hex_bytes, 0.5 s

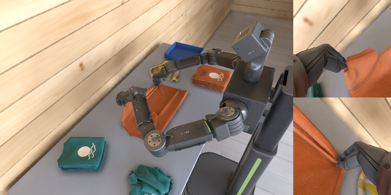R 26 967 1166, -2 100 1, -86 -2 51, 0, tips 13 30 105, 17 42 105, 6 43 106, -11 39 102, -23 40 92. L -177 859 882, -16 98 13, 77 21 -61, 0, tips 12 -32 104, 18 -43 106, 3 -41 107, -10 -38 102, -23 -40 92. Base. Camera 981, -3 68 73, 100 5 0

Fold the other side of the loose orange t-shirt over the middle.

7FC7BA6D46B9800802FFF8008008008008008008008008008008008008008008008027FA805800800800FFF800800800800800800800800800800800800800800800800800800
